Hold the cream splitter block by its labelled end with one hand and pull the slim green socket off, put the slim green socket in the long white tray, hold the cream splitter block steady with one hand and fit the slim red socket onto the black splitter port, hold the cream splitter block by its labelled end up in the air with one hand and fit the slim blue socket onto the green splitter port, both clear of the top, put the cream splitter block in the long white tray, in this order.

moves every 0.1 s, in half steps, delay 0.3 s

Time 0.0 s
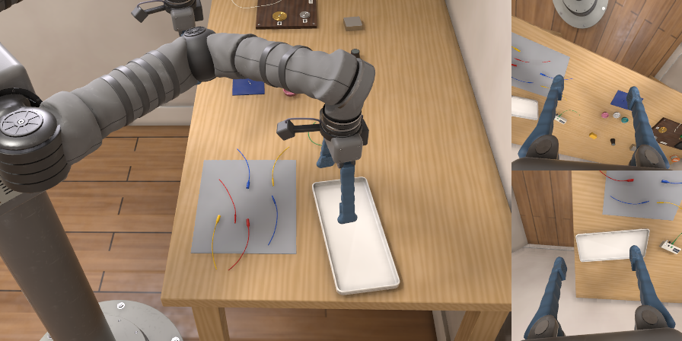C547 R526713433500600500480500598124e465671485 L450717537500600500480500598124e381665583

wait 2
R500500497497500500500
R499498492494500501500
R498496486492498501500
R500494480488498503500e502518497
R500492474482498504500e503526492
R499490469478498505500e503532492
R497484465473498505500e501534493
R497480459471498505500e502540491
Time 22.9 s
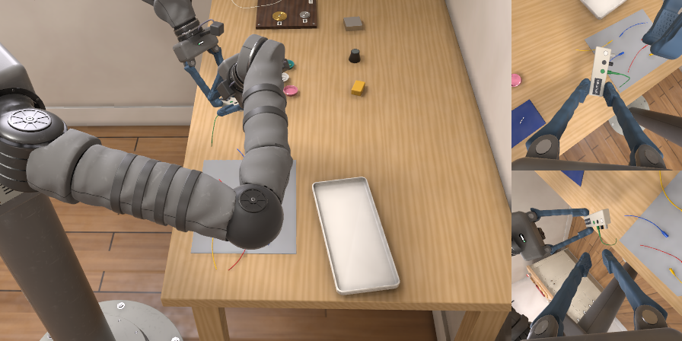C547 R467721507460579547551561440022e488679393 L467737528540581458428499430026e371658590

R494512508
R498506503
hold
hold
hold
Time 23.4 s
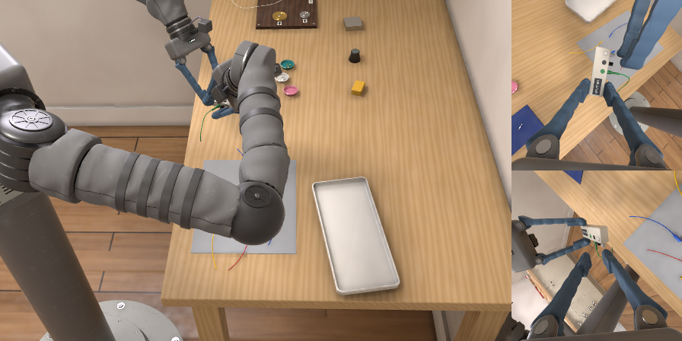C547 R463727512460579547551561440022e489683398 L464736528540579453424500435026e366661593

hold
hold
hold
hold
hold
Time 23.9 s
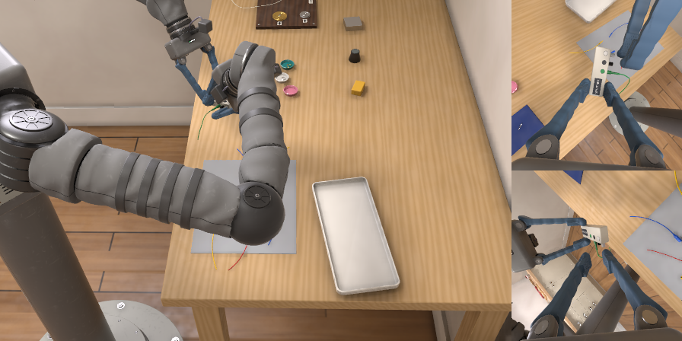C547 R463727512460579547551562440022e489683398 L464736528540579453424500435026e366661593

hold
hold
hold
hold
hold
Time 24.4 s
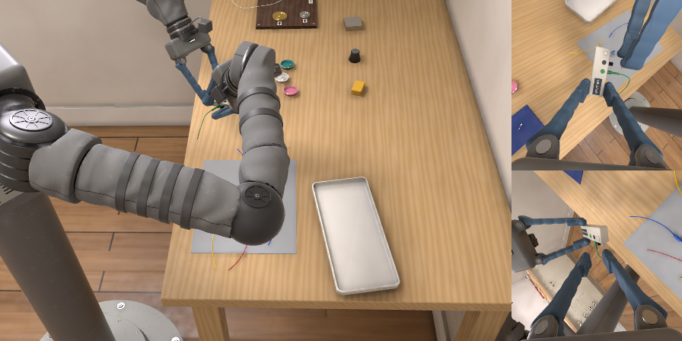C547 R463727512460579547551562440022e489683398 L464736528540579453424500435026e366661593

R496508505500500500497
R494516508
R489524514
R488528516502500501500
R488526516
R490522513
R493514509
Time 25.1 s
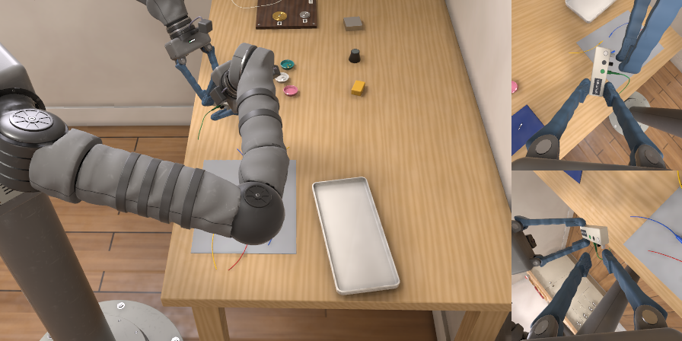C547 R462729513460579547551561440022e489684399 L464736528540579453424500435026e366661593

R494510508500500500500
hold
hold
hold
hold
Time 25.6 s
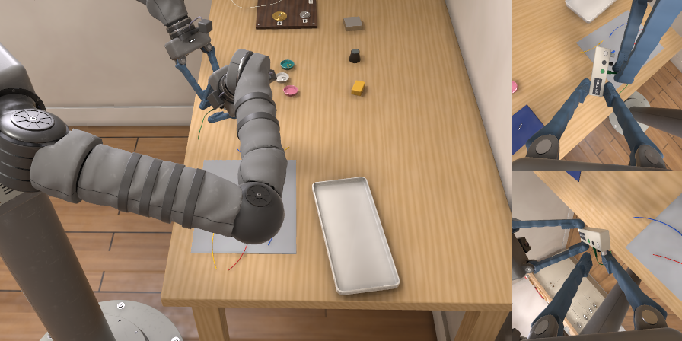C547 R460733515460578547550562440019e489687401 L464736528540579453424500435026e366661593

R501498498500500500481
hold
hold
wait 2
R498500499
R495500496
